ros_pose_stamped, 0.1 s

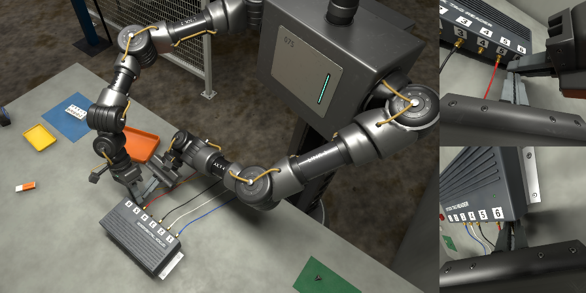R 632 -121 897, 4 52 -85, 25 -83 -50, 8. L 603 -125 899, 87 12 -49, 27 -93 25, 2. Base. Camera 668 384 1786, -34 -48 -81, -82 58 0
right_pose: {position: {x: 0.6322, y: -0.1213, z: 0.8972}, orientation: {x: -0.955, y: -0.116, z: -0.051, w: 0.267}}
right_gripper: {position: 0.0076}
left_pose: {position: {x: 0.6034, y: -0.1252, z: 0.8986}, orientation: {x: 0.842, y: 0.185, z: 0.505, w: 0.040}}
left_gripper: {position: 0.0015}
base: {forward: 0.0000, left: 0.0000, turn_left: 0.000}

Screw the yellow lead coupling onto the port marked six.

right_pose: {position: {x: 0.6326, y: -0.1226, z: 0.8972}, orientation: {x: -0.939, y: -0.104, z: -0.045, w: 0.325}}
right_gripper: {position: 0.0000}
left_pose: {position: {x: 0.6035, y: -0.1244, z: 0.8994}, orientation: {x: 0.842, y: 0.185, z: 0.505, w: 0.041}}
left_gripper: {position: 0.0003}
base: {forward: 0.0000, left: 0.0000, turn_left: -0.001}
